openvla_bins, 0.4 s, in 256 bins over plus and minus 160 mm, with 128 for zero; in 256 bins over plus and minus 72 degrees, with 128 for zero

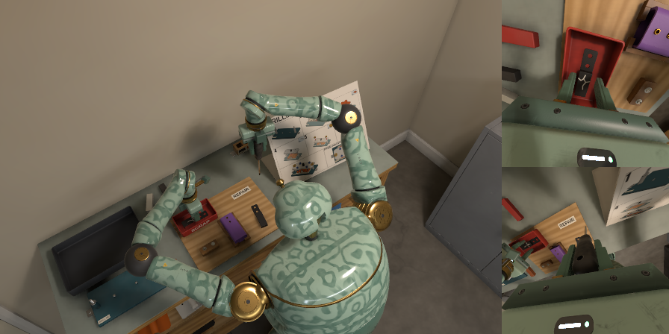R 24 -64 1331, 6 61 79, 94 -30 17, 33. L -210 173 1415, 5 60 80, 54 65 -53, 36. Base. Camera 1269, -6 -60 -79

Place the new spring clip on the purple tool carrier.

128 128 128 128 128 128 0 172 117 116 127 108 100 82 128 128 128
